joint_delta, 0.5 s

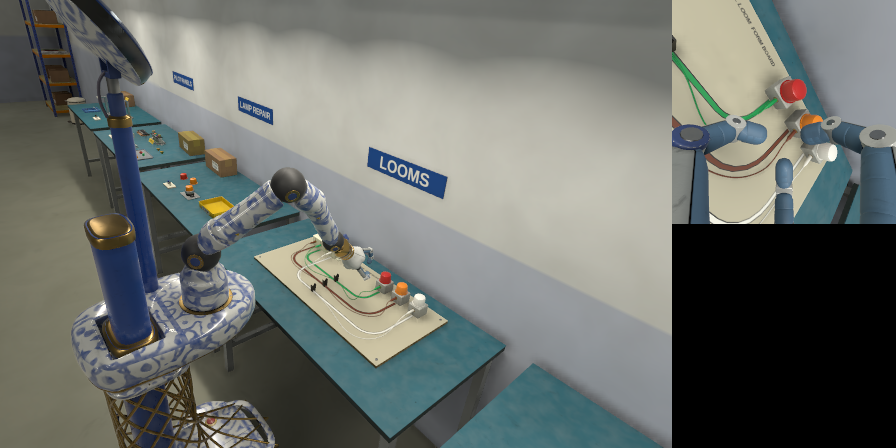R joints 42 43 31 114 7 -14 26, 637 -125 165, 70 0 -71, 36 -87 35, 36, tips 0 -26 133, 22 13 133, -23 13 133. Torso joints 592. Base. Camera -325 -1015 1022, 59 66 -46, 77 -64 6

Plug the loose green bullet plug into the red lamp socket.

R502496502503500503501500t500500500i500500500m500500500 B500500500
